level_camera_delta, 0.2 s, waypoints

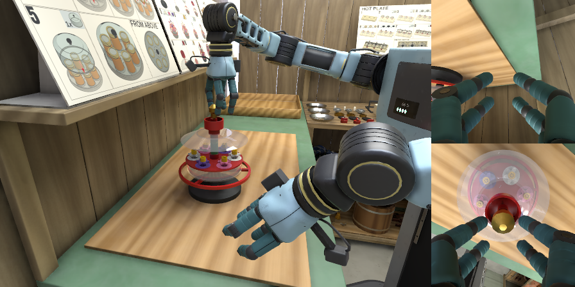R 12 167 705, 0 100 0, -32 0 95, 37, tips 18 -27 131, 19 27 131, -19 27 131, -19 -27 131. L 43 281 339, -54 74 40, -60 0 -80, 24, tips 18 20 131, 19 -20 131, -19 -20 131, -19 21 131. Base. Camera 427, 0 36 93, 100 1 0

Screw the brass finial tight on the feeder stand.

R493500508500430500501t500499501i500500500m500499500r500501500 L500500500500500500499t500500500i500500500m500500500r500500500 B500500500
